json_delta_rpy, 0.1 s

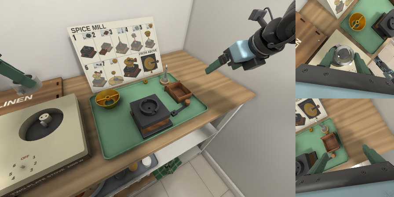R 563 -278 193, 53 13 -84, 23 -97 -1, 100. L 466 309 237, 27 -20 -94, -59 -81 1, 55. Base. Head -2 46. Camera 205 -3 421, 69 -2 -72, -4 -100 0

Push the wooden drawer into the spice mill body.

{"right": {"position": {"x": 12.1, "y": 14.7, "z": -10.1}, "rotation": {"roll": -0.6, "pitch": 2.1, "yaw": 1.1}}, "left": {"grip": 0.41}}
